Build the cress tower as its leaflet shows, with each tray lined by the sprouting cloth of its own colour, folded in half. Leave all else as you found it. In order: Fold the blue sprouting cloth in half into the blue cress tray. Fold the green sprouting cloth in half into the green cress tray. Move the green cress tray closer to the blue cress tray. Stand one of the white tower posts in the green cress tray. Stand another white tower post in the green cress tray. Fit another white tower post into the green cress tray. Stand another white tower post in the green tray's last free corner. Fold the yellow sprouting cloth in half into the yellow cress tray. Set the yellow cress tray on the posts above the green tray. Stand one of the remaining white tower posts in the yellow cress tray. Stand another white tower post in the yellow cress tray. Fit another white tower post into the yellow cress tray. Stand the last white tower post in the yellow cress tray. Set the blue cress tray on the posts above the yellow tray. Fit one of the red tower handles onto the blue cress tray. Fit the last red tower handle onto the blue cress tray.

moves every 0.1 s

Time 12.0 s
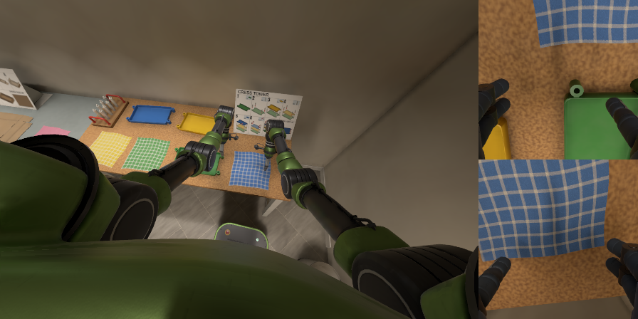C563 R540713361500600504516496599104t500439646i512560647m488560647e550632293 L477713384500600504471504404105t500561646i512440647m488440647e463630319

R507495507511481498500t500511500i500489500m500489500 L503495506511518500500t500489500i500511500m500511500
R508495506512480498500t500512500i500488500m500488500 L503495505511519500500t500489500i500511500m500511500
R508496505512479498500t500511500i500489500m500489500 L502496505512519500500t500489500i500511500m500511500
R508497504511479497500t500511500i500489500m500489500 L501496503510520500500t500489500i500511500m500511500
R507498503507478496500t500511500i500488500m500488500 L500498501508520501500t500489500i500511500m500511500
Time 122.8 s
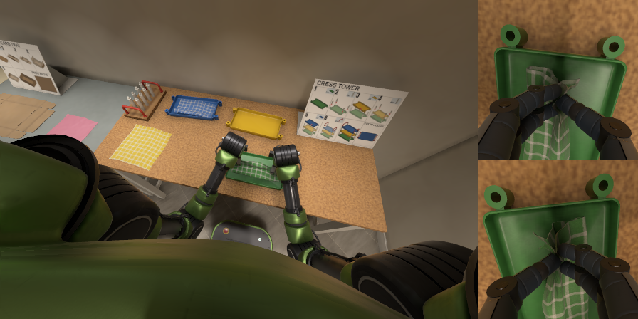C562 R544677330498600493476493403000t500495645i512508647m488508648e557654239 L500677342498600493522507597000t500506645i512495646m488495647e453654263

R502506508498500500500 L501506507498500500500
R502506508498500500500 L501506507498500501500
R503506508 L501507507498500501500
R503506508498500501500 L502507507498500501500
R502507507 L502506507
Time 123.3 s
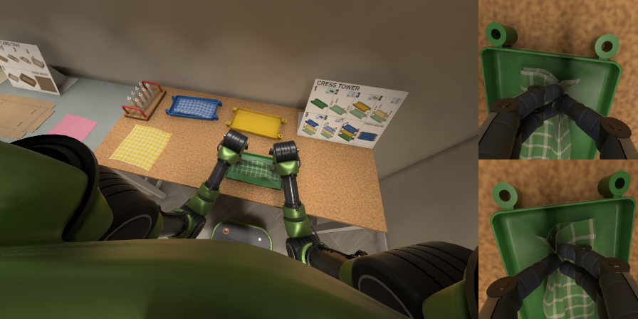C562 R545679334498599490476490403000t500495645i512508647m488508648e556653243 L500679345497599490522510597000t500506645i512495646m488495647e455653266

R502506506498500501500 L501506506498500500500
R502506506 L501505505
R502505505499500500500 L501505504
R501504504 L501504504499500500500
R501503503499500500500 L500503503
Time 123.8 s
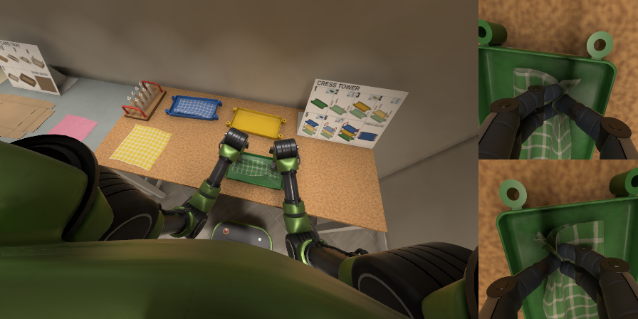C562 R546682337497599488476487404000t500495645i512508647m488508648e556653246 L501682347497599487522513597000t500506645i512495646m488495647e456653268

R501502503 L500502503
R501502502 L500502502
hold
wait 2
Rt500532479i500475486 Lt500470480m500526485
Rt500521486i500484491m500481489 Lt500480487i500514491m500516490
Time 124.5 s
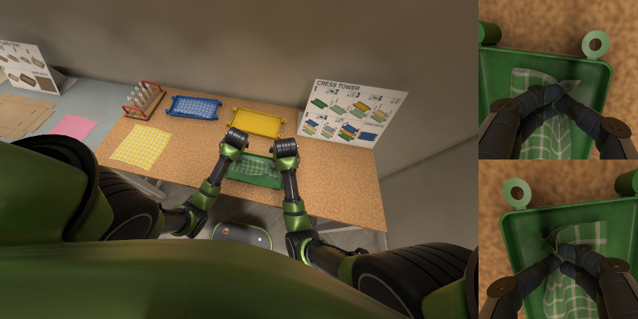C562 R546683338496599487476486404000t500495645i512508647m488508648e556653247 L501683348497599487522513597000t500506645i512495646m488495647e457653269

Rt500499496i500501497m500500496 Lt500501497i500496498m500497497
Rt500483500i500514500m500514498 Lt500517501i500483501m500483500
Rt500479501i500517500m500517499 Lt500520502i500480502m500480501
Rt500480503i500516502m500516501 Lt500519502i500483502m500482501
Rt500492501i500507501m500508501 Lt500508500i500492500m500492500
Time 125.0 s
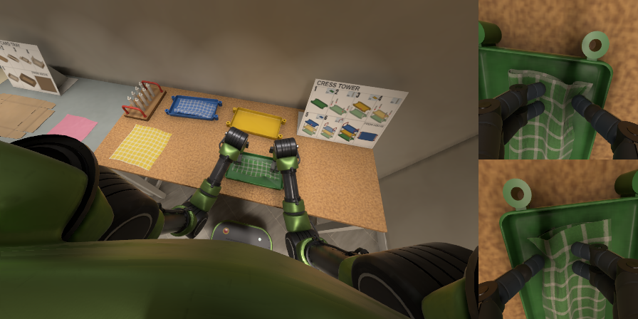C562 R546683338497599487476486404032t500474645i512524646m488524646e556653247 L501683348497599487522513597032t500525646i512476647m488476646e457653269

Rm500502500 Lt500502500i500498500m500498500
Rt500501500 Lt500499500
Rt500501500i500499500m500499500
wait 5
R500498499 L500498499
R500496499 L500496499
R500494499501500500500 L500494499501500500500
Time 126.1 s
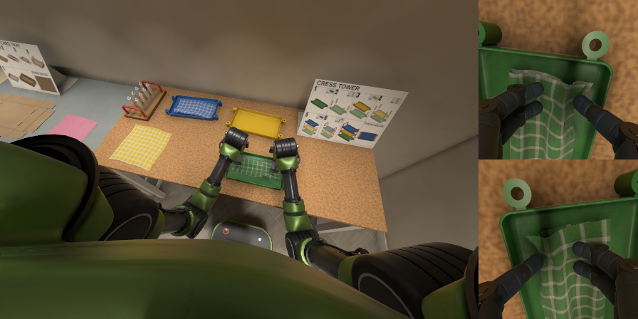C562 R546683338497599487476486404032t500475646i512524647m488524646e556653247 L501683348497599487522513597032t500525645i512476647m488476647e457653269

R500492499502500499500 L500492499502500500500
R499490499 L499490498
R499489498503500499500 L499488498503500500500
R499489498 L499488498503500499500
R500489498503500500500 L500489498503500499500
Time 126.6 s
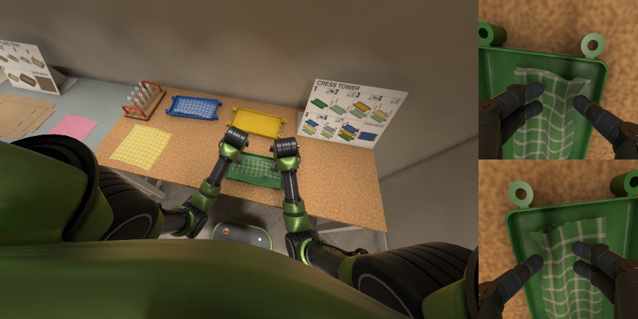C562 R546679338498599490476490403032t500475646i512524647m488524646e556653246 L501679348497599490522510597032t500525645i512476647m488476647e456653268

R500490498503500499500 L500490498503500499500
R500490497503500499500 L500491498
R499492496503500499500 L500491497503500499500
R499492495503500499500 L500492495503500499500
R498493494503500499500 L500493493504500499500
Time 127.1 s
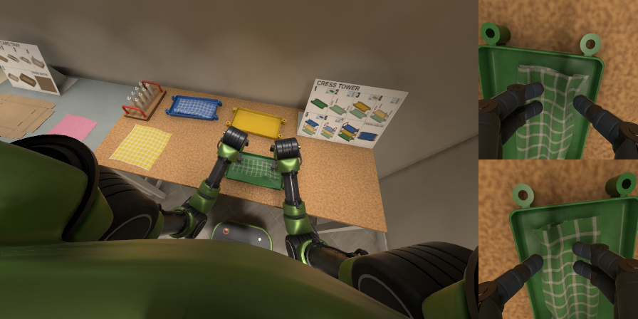C562 R546676337499600494476494403032t500475646i512524647m488524646e556653245 L501676348499600494522506597032t500525645i512476647m488476647e456653267

R497493492503500499500 L500493491
R496494491503500500500 L500495489503500500500
R496496491503500500500 L500495490503500499500
R497497492 L500497491
R498498493502500499500 L500498493
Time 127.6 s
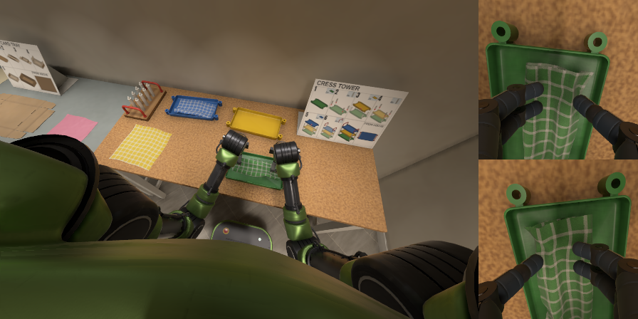C562 R545674334499600498476498403032t500475646i512524647m488524646e556653241 L501674344500600498522502598032t500525645i512476647m488476647e454654263

L500499495501500500500
hold
L500499499
hold
hold
R499500498t500505500i500495500m500495500 L500501498t500495500i500505500m500505500
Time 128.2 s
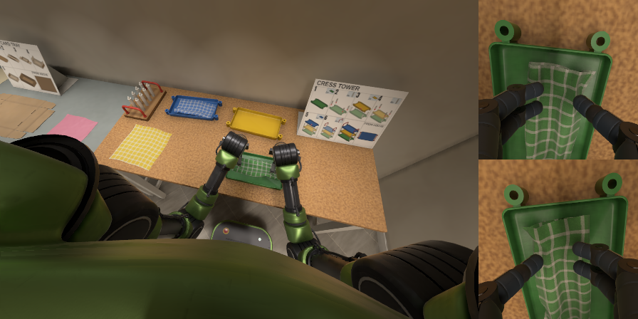C562 R545674333500600499476499403032t500475646i512524647m488524646e556654240 L501673344500600499522501598032t500525645i512476647m488476647e453654262

R499502497 L500502496
R498504495t500505500i500495500 L500505494t500495500i500505500m500505500
R497507493t500505500i500495500m500495500 L500506492t500495500i500505500m500505500
R497509492t500508497i500494498m500495498 L500509491t500496499i500503499m500503499
R497510491t500502500i500498500m500498500 L501510490t500487495i500511497m500510497
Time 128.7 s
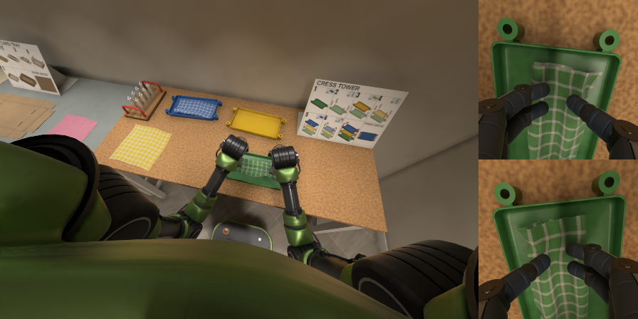C562 R544676331500600499476499403014t500484644i512516646m488516646e557654238 L501676341500600499522501598017t500517645i512483646m488483646e452654260

R497511492t500507497i500494498m500495498 L501511491t500496499i500504499m500503499
R497512493t500513495i500489496m500490497 L501512493t500490496i500508497m500508497
R498513495t500501500i500499500m500499500 L500513494t500506503i500496502m500497502
R499513497t500494503i500504502m500503502 L500513496i500496502
R499513498 L501513497
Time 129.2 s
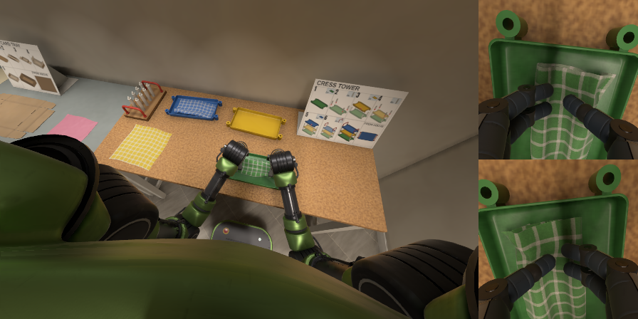C562 R541683329500600499477499403010t500486644i512513646m488514646e557656234 L500683338500600499521501598013t500515645i512485646m488485646e448656256

R499513498 L501513498
R500513498 L500513499
R500511499i500501500 L500512499
R500509499 L500509499
R500507499 L500507499
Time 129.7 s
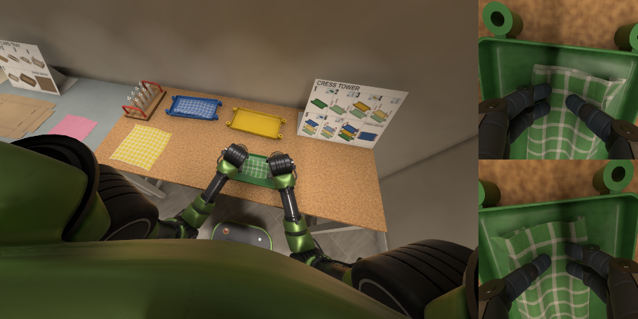C562 R541688329500600499477499403015t500483646i512516647m488515646e557656232 L500688338500600499521501598015t500517646i512484647m488485647e447656255

L500504498
R499502498
R499500496 L499500497
R499500495 L499500496
R499500494 L499500495
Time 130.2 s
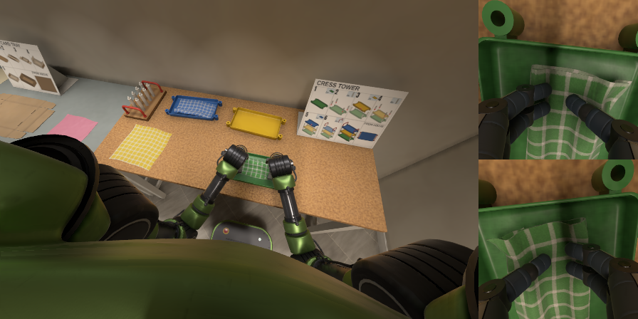C562 R541689328500600499477499403015t500483646i512516647m488515646e558656231 L500689338500600499521501598015t500517646i512485647m488485647e447656254

R499500494 L499500494
R498500494 L498500493i500499500
R498500494 L498500493
R498500493t500499500 L498500493
R499500493 L499500493
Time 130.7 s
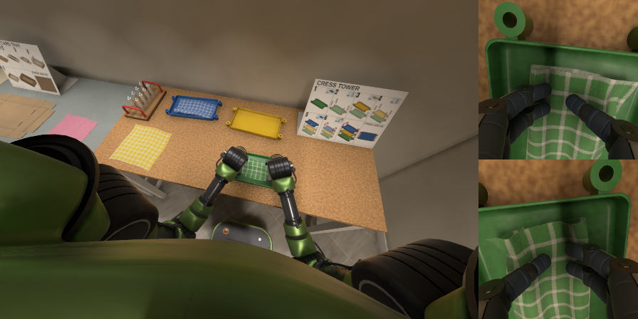C562 R540689326500600499477499403015t500483646i512516647m488515646e558656229 L499689335500600499521501598016t500517646i512484647m488485647e446656253

R499500493 L499500493
R499500494 L499500493
R498500493 L498500494
R498500493 L498500494
R498500494 L498500494
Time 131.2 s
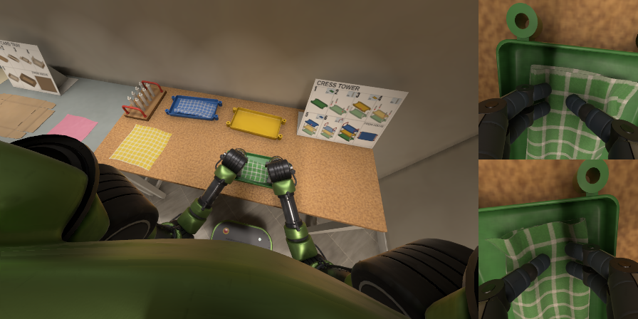C562 R540689323500600499477499403016t500482645i512516647m488515646e559656227 L499689333500600499521501598016t500517646i512484647m488485647e444655251

R499500495t500501500 L499500494
R499500496 L499500495
hold
R500500497
R500500498
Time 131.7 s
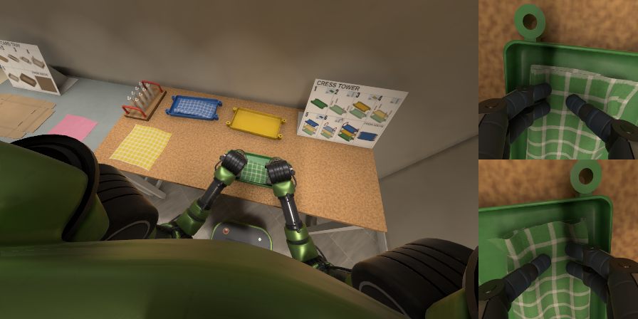C562 R540689322500600499477499403015t500483645i512516647m488515646e559655226 L499689332500600499521501598016t500517646i512484647m488485647e443655250

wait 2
R500500500
L500500500
R500500502 L500500502
R501500503t500499500 L501500503
R501500505 L501500505
R501500506 L501500506
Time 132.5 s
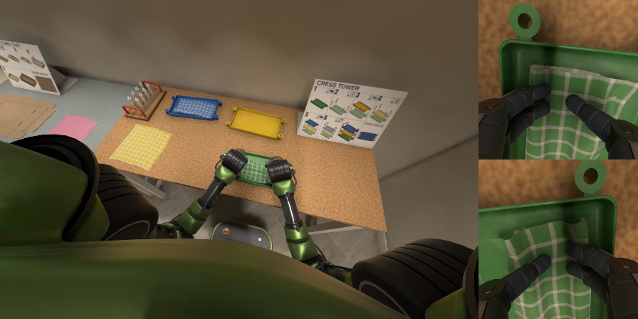C562 R540689324500600499477499403015t500483645i512516647m488515646e559656227 L499689333500600499521501598016t500517645i512484647m488484647e444655251

R501500506 L501500506
R501500506 L501500506
R502500506t500499501 L502500506
R502500506 L502500506
R502500506 L502500506
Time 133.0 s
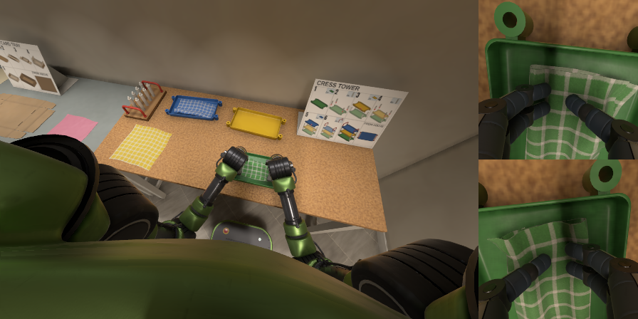C562 R541689326500600499477499403015t500483645i512516647m488515646e558656229 L500689336500600499521501598016t500517645i512484647m488484647e446656253

R501500506 L502500506
R501500506 L501500506
R501500506t500498500 L501500506
R501500505 L501500505
R501500504 L501500504i500501500
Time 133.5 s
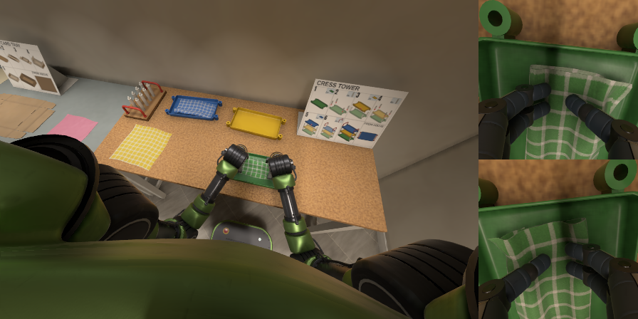C562 R541689329500600499477499403016t500483645i512516647m488515646e557656232 L500689338500600499521501598016t500517645i512484647m488484647e447656255

R501500503 L501500503
R501500502 L501500502
Rt500499501
R500500501 L500500501
R500500500 Lt500501500
hold
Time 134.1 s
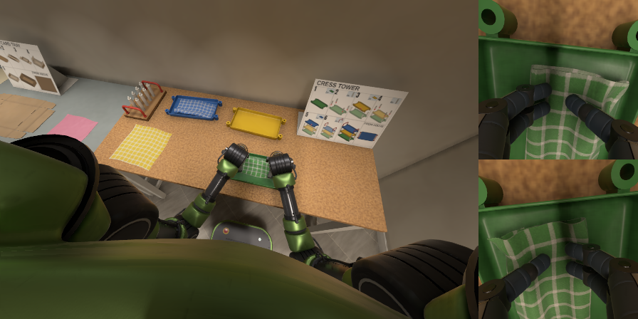C562 R541689330500600499477499403016t500483646i512516647m488515646e557656233 L500689340500600499521501598015t500517645i512485647m488484647e448656256

hold
R500498499t500495500i500504500m500505500 L500498499t500505500i500495500m500496500
R500496499t500489500i500509500m500509500 L500495499t500511500i500489500m500491500
R500492499t500488500 L500491499t500511500i500488500
R500489499t500493500 L499489499t500505500i500494500
R500488499t500499500 L499489498i500499500
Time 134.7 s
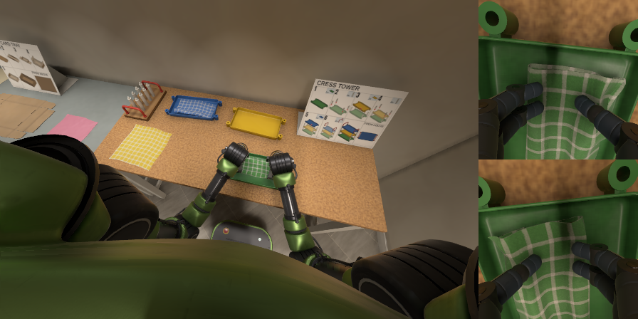C562 R541687330500600499477499403034t500472646i512524647m488523646e557656233 L500687339500600499521501598035t500527645i512474647m488476647e448656256

R500490498t500502500 L499490498
R500493497501500500500 L498493497501500500500t500499500
R501496496 L498495496
R501498493502500500500t500501500 L496498494502500500500
R500499490503500499500 L495499492503500499500
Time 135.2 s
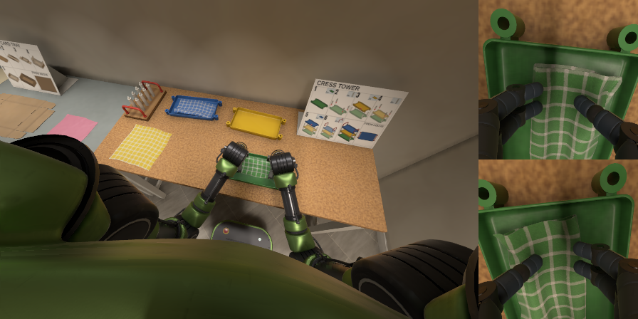C562 R543682329500600500476500403033t500474646i512525647m488524647e558654232 L501682339500600500522500598034t500526645i512475647m488476647e449654256

R500499488504500499500 L494500489503501499500
R500500486 L494499488503501499500
R500499488503500500500 L494500489
R500500490 L496500492502500500500
L497500495
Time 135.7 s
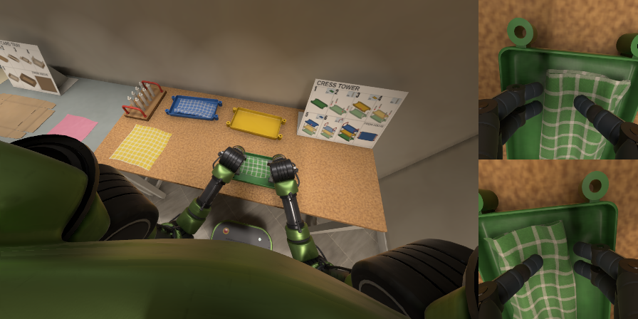C562 R542684325501600504477504403033t500474646i512525647m488524647e559655226 L498684335501600503522497598034t500526645i512475647m488476647e444655250

hold
hold
hold
R500501499 L500500499
R500502499 L500502498
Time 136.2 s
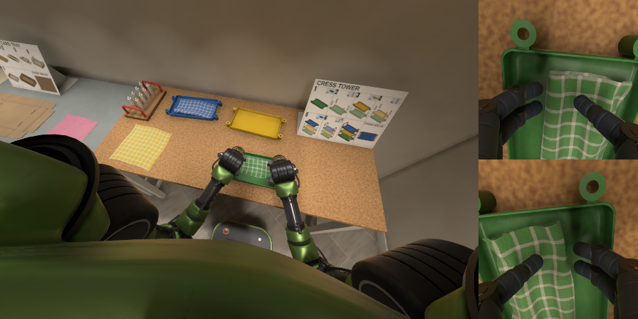C562 R542684324501600504477504403033t500474646i512525647m488524647e559655225 L497684334501600504522496598034t500526645i512475647m488476647e443655249

R500505499 L500504498
R500506499 L500506498
R500508499 L500508499
R500508499 L500509499
R500508499 L499509499
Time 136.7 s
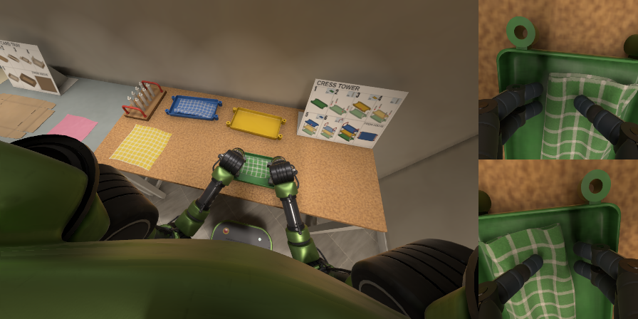C562 R542687324501600504477504403033t500474646i512525647m488524647e559655224 L497687334501600504522496598034t500526645i512475647m488476647e443655249

R500508499 L499508499
R500506499 L499506498
R500505499 L500505498
hold
hold
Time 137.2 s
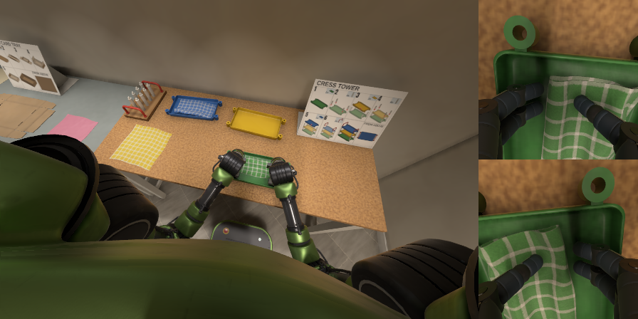C563 R541688325501600504476504403032t500474646i512524646m488524646e558654225 L497688335501600504522496597033t500526645i512476646m488477646e441654250

hold
Rm500501501 L500502500
Lm500498501
Rm500502501
Rt500506500i500496501m500496501 Lt500495500i500504501m500504501
hold
Rm500495500
Rt500506500i500495500m500494500 Lt500495500i500505500m500505500
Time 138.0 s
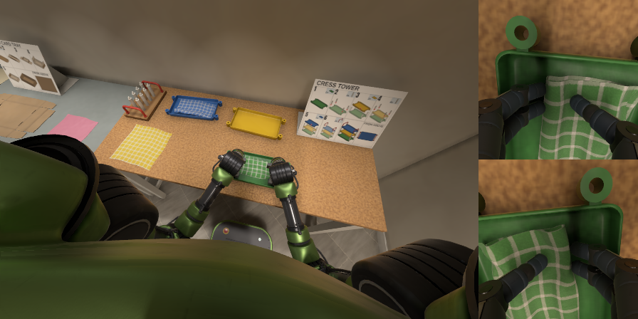C562 R542689325500600504477504403024t500480646i512522647m488520647e560655225 L497689334501600504522496598025t500521645i512479647m488479647e442655249

R500503501t500506500i500495500m500494500 Li500506500m500506500
Rt500506500i500495500m500495500 Lt500495500
Rt500506500i500495500m500495500 Lt500495500i500505500m500505500
Rt500505500i500495500m500495500 Li500505500m500505500
Rt500505500i500495500m500495500 Lt500496500i500505500m500505500
